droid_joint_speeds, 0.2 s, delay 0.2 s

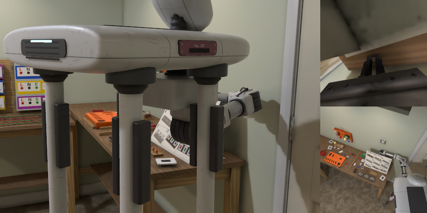R joints 6 99 -100 73 -78 100 -81, 743 257 887, -14 -26 -96, 51 81 -29, 11. Torso joints 609. Base. Camera -620 -678 1348, 72 68 -17, 69 -72 1

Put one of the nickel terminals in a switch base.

[0.01, 0.13, -0.02, 0.06, 0.14, 0.10, 0.99, 0.92, 0.000, 0.000, 0.000, 0.00]
